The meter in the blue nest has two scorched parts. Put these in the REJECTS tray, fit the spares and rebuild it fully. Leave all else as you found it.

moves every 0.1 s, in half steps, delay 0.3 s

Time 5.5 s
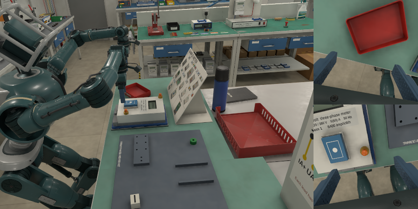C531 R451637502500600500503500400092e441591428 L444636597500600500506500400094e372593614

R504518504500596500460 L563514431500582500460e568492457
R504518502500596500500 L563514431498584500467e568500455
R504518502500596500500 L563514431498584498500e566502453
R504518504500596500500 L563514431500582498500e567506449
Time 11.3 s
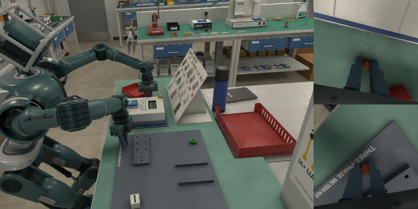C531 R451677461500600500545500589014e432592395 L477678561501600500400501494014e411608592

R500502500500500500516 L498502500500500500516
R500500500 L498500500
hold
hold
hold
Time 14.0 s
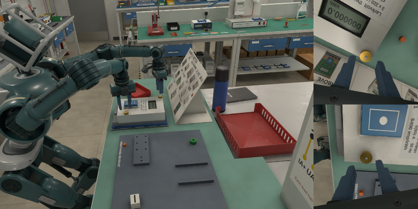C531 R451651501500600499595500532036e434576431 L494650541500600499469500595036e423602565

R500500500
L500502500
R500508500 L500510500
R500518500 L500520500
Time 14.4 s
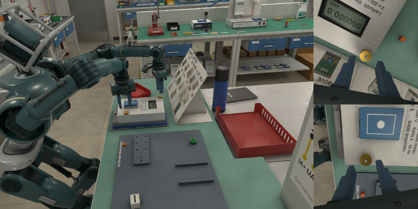C531 R451651502500600500595500530036e434576432 L494650541500600499470500595036e423602565

R500532500 L500530500
R500536500 L500536500500498500500
R500532500 L500534500
R500524500 L500526502
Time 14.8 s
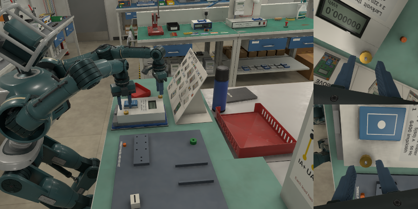C531 R451653502500600500595500530036e434577433 L494653541500600500470500595036e423603565

R500514500
L500504500
hold
R498500500500498500464 L500500498500500500464
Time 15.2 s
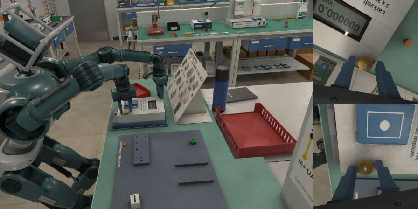C531 R451659502500600500595500530036e435579434 L494659541500600500469500595036e424606566

hold
L500500500
hold
hold
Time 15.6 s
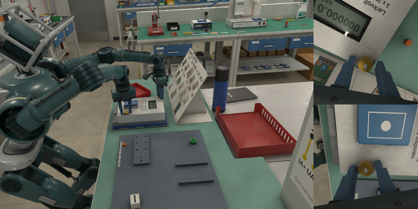C531 R451660502500600500595500531028e436580434 L494659541500600500469500595032e424606566

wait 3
R500500500500456500500 L500500500500456500500
R500500500502412500500 L500500500500410500500e500492498
R500500500502390502500 L500500500500388500500
R500498500500388502500e512524491 L500500500500390500500
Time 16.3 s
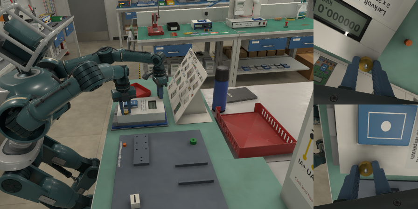C531 R451660502500600500595500531023e436580434 L494659541500600500469500595023e424606566

R500498500500388500500 L500500502500390500500
R500500500500388500500 L500500502500388502500e500492494
R500498500500388500500 L500500502500386502500
R500498500500388500500 L500500502500388500500
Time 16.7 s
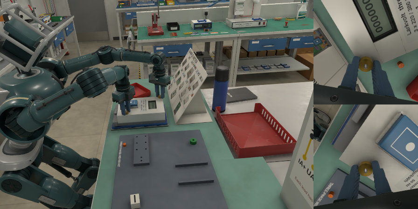C531 R451660502500600500553500585023e438585432 L494659541500600500415500552023e423605566

R500498500502388500500 L500500502500388500500e502494496
R500498500502388502500 L500500502500386502500
R500498500500390502500e506516496 L500500502500388502500
R500500500500388500500 L500500502500388502500
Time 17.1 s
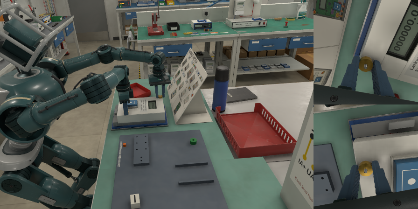C531 R451660502500600500475500597023e441590430 L494659541500600500403500475023e423604566

R500500500502388500500 L500500502500388500500e500490496
R500500500502388500500 L500500502500388500500
R500500500502388500500 L502500502500388500500
R500500500500388502500 L502500502500388500500e500492494
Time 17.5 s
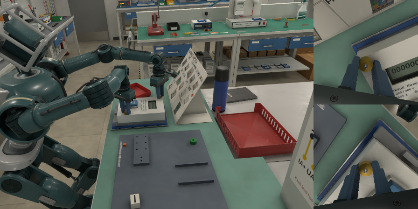C531 R451660502500600500413500549023e442594429 L494659541500600500451500413023e423603565

R500500500500388502500 L502500502500388500500
R500500502500388500500 L502500502500388500500
R500500500500388500500e502512498 L502500502500388500500e498492496
R500500500500388502500 L502500502500388500500
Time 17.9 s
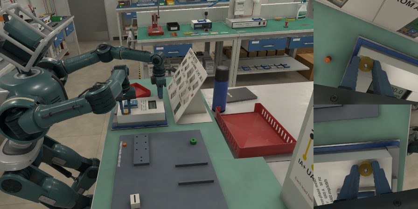C531 R451660502500600500404500471023e444599428 L494659541500600500529500404023e423601564

R500500500500388502500 L502500502500388500500
R500500500500390502500 L502500502500388500500e498490492
R500500500500388500500 L502500502500388500500
R500500500500388500500 L502500502500388500500
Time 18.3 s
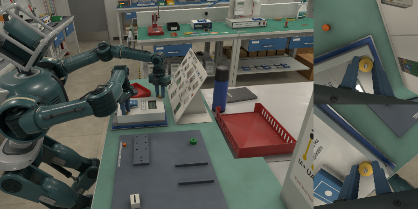C531 R451660502500600500455500411023e445602428 L494659541500600500589500455023e423600563

R500500500500388500500e502508502 L502500502500388500500
R500500500500396502500 L502500502500394500500
R500498500500432502500 L502498502500432500500
R500498500500474500510 L502498502500474500510
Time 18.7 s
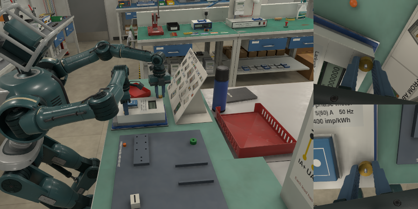C531 R451660502500600500532500405023e445605428 L494659541500600500594500533023e423598562

R500498500502496500508 L502498502500496500508
hold
hold
R500500502500508500500 L498500498500508500500
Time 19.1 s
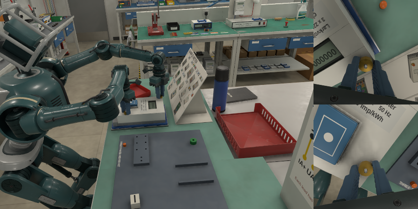C531 R451659502500600500574499433029e445606428 L494659541500600500567500575027e423597562

R500500502498544500500 L498500500500544500500
R500500500498584500500 L500500500500586500500
R500500500500608500500e496482498 L500502500500608500500
R500500500500612500500 L500502500500610500500
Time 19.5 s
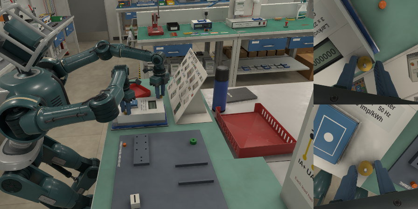C531 R451659502500600500573500431031e445606428 L494659541500600500568500573031e423597562

R498500500500612500500 L500500500500612500500
R498500500500612500500 L500500500500612500500e500506504
R500500498500612500500 L500500500500612500500
R500500500500612500500 L500498500500612500500
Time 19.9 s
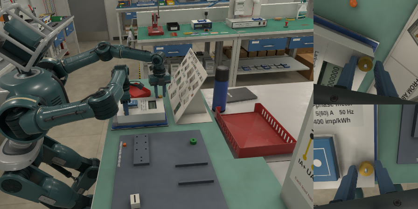C531 R451659502500600500512500401031e445603428 L494659541500600500599500514031e423600564

R500500500500612500500 L500500500500612500500e500506504
R500500500500612500500 L500502500500612500500
R500500500500612500500 L500500500500614500500
R500500500500612500500e494480504 L500502500500612500500e500506502
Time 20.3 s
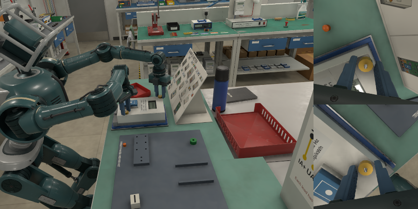C531 R451659502500600500437500422031e444601428 L494659541500600500578500438031e423601564

R500500500500612500500 L500500500500612500500
R500500500500612500500 L500498500500612498500
R500500500498612500500 L500500500500612500500e500506502
R500500500498612500500 L500502500500610500500
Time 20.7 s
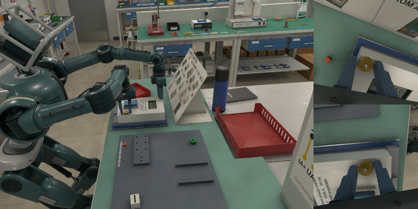C531 R451659502500600500400500492031e443597428 L494659541500600500509500400031e423603565

R500500500500612500500e492476508 L500500498500612500500
R500500500500612500500 L500500500500612500500
R500500500500610500500 L500500500500612498500e500498502
R500500500500612500500 L500500500500612498500
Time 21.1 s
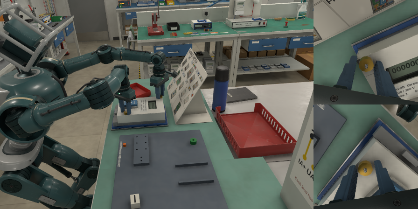C531 R451659502500600500425500566031e442594429 L494659541500600500435500424031e424604566

R500500500500612500500 L500498500500612500500
R500500500498612500500 L500500500500612500500
R500500500498612500500e485470511 L500502500500612500500e500504502
R500500500500610500500 L500502500500610498500
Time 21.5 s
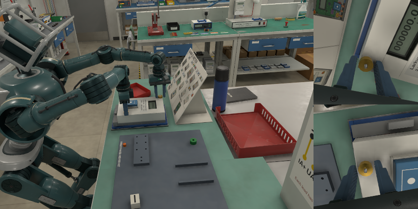C531 R451659502500600500496500600031e440589430 L494659541500600500400500495031e423605566

R500500500500612500500 L500500500500612498500
R500500498500606500500 L500500500500606500500
R500498500498568500500 L500500500500568500500e500498498
L500500500500526500500
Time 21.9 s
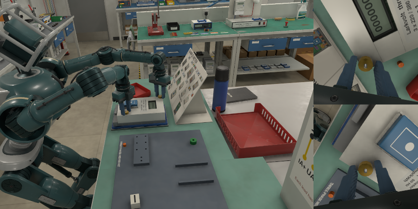C531 R451659503500600500569500573031e438583432 L494659541500600500427500568031e424606566

R500500500500504500500
R500500500500500500469 L500500498500500500469
hold
L500500500
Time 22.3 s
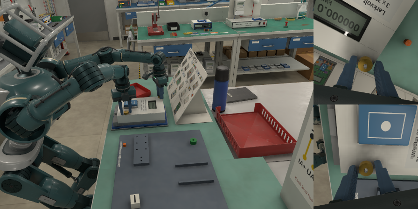C531 R451659502500600500595500530031e436580434 L494659541500600500469500595031e424606566

hold
hold
hold
hold
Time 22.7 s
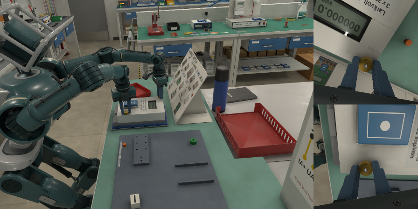C531 R451659502500600500595500530023e436580434 L494659541500600500469500595023e424606566

R500502500502454500500 L500500500500454500500
R500500500502410500500 L500500500500410500500
R500500500502390500500 L500500500500390500500
R500500500500390500500 L500500500500390500500e500492498
R500500500500388500500 L500500500500388500500
R500500500500388500500e510520492 L500500500500388500500
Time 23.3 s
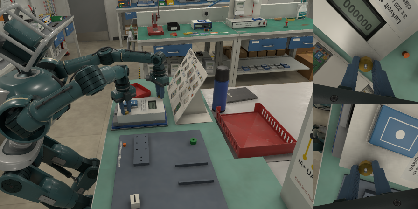C531 R451659502500600500576500565023e437582432 L494659541500600500434500575023e424607566

R500500500502388500500 L500500502500388502500
R500500500502388500500 L500500502500388502500e500492494
R500500500500388502500 L500500502500388500500
R500500500500388502500 L500500502500388500500
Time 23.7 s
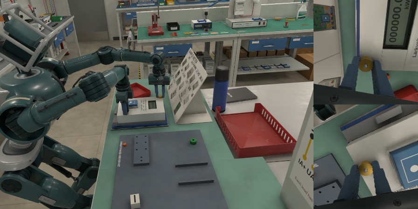C531 R451659502500600500505500600023e440588431 L494659541500600500400500505023e424605566

R500500500502388500500 L500500502500388502500
R500500500502390500500e506516494 L500500502500388502500e500492492
R500500500502390502500 L500500502500388500500
R500500500500388502500 L500500502500388500500
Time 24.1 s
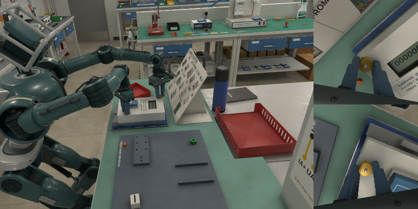C531 R451659502500600499431501573023e442593429 L494659541500600500428500431023e423604566

R500500500500388500500 L500500502500388500500
R500500500500388500500 L500500502500388500500e502490494
R500500500500388500500 L500500502500388500500
R500500500500388502500 L500500502500388500500
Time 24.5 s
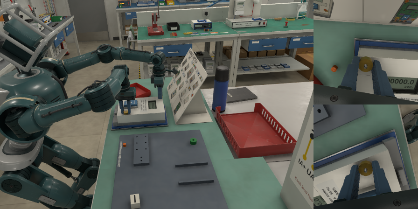C531 R451659502500600500400500501023e443597428 L494659541500600500499500400023e423603565

R500500500500388502500e502510498 L500500502500388500500
R500502500500388502500 L500500502500388500500e498488494
R500502500500388500500 L500500502498388500500
R500502500500388500500 L502500502500388500500
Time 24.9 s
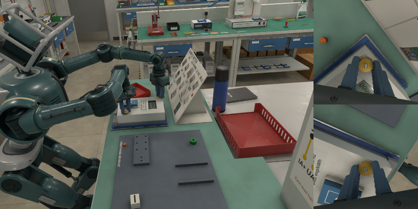C531 R451659502500600500430500429023e444601428 L494659541500600500572500430023e423602565

R500502500500388500500 L502500502500386500500
R500502500502388500500 L502500502500388500500e498490494
R500502500500388502500 L502500502500388500500
R500502500500394502500 L502500502500394500500
